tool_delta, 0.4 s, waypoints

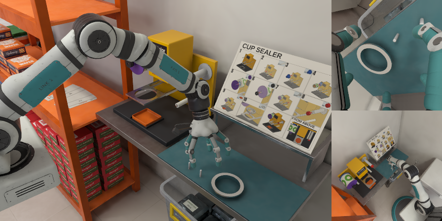R 151 717 821, 18 93 -31, 75 7 65, 131, tips 0 -73 147, 70 -23 147, 43 59 147, -43 59 147, -70 -23 147. Base. Camera 1619, 0 53 85, 100 0 0

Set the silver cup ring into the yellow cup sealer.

R428513552493534497501t500500500i500500500m500500500r500500500l500500500 B500500500
